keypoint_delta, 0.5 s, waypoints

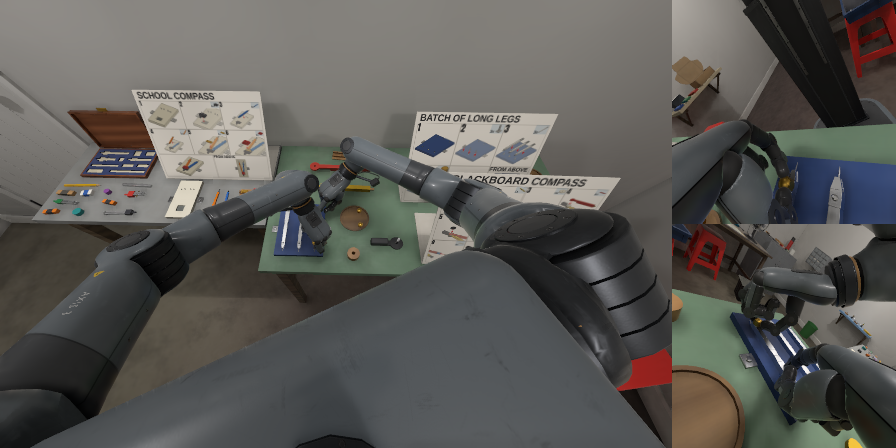R -21 676 435, -13 99 -8, -84 -15 -52, 0, tips 35 77 94, 30 110 120, 6 40 65, -13 38 59. L -64 674 296, 0 100 0, -66 0 75, 2, tips 17 -32 107, 25 -57 109, 6 -45 64, -14 -43 57. Base. Head -24 61. Camera 696, 0 88 48, 100 0 0

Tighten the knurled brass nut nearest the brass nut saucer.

R500503500502500501502500501t500500500i500496502m500499500r500500500 L501501497512500501484500499t501494498i500507496m500500500r500501501 B500500500
